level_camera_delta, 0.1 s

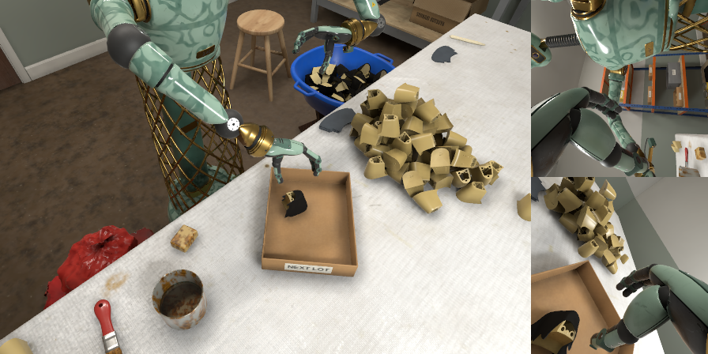R 73 585 507, 28 95 -16, 95 -26 15, 66, tips 13 0 105, 18 78 106, 3 78 106. L 110 466 776, -50 48 -72, 80 57 -18, 69, tips 12 2 104, 18 -80 106, 3 -80 105. Camera 716, 0 76 65, 100 0 0

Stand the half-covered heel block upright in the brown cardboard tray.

R498493501500500500501t500500500i500500500m500500500 L500500500t500500500i500500500m500500500
